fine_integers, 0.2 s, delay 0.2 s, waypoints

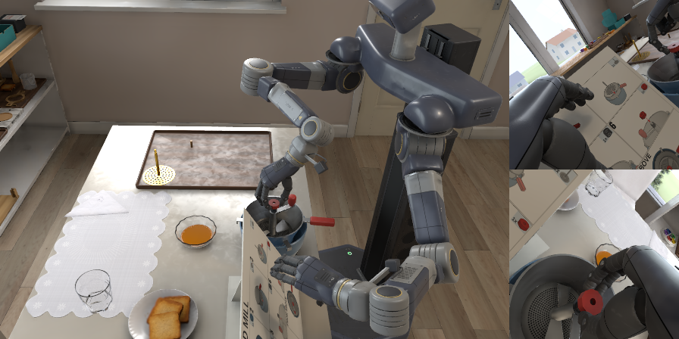R 423 103 179, 0 1 -100, 100 -4 0, 23, tips 15 28 124, 24 65 125, 7 68 125, -10 42 57, -22 41 52. L 473 408 221, 15 -48 -87, -51 72 -48, 96, tips 15 12 123, 21 -106 124, 4 -106 125, -13 -107 122, -28 -104 102. Base. Camera 770 953 992, -25 -75 -61, -95 31 2
42288,10348,17876,-22592,-21742,-89,2334,1479,2807,12387,2427,6529,12520,664,6753,12544,-1035,4165,5689,-2152,4087,5161,47316,40787,22088,-8602,29063,-8132,9600,1507,1199,12309,2109,-10567,12423,400,-10621,12530,-1252,-10690,12154,-2813,-10438,10221,0,0,0

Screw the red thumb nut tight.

42219,10438,17851,-28134,-13982,123,858,1704,4596,11875,2270,5609,12271,607,5678,12191,-1020,4254,5600,-2142,4168,5072,47258,40759,22089,-8604,29061,-8138,9600,1507,1199,12309,2109,-10567,12423,400,-10621,12530,-1252,-10690,12154,-2812,-10438,10222,-37,-5,3
